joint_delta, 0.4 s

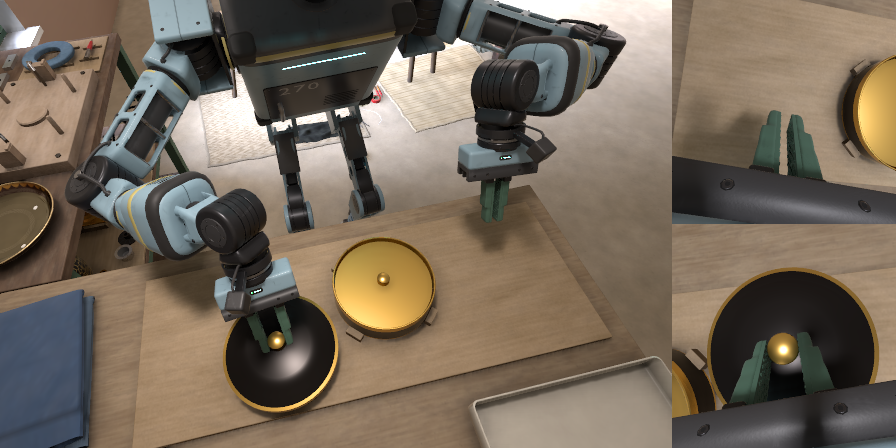R joints 106 38 -62 99 -127 86 47, 657 -202 85, 53 5 -85, 9 -100 0, 27. L joints 118 47 -69 117 -112 92 59, 561 197 137, 46 -6 -89, -12 -99 0, 8. Torso joints 271. Camera 874 -129 671, -56 10 -82, 25 97 -5

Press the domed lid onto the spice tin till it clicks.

R566453504512549559503490 L499500500500499499500501
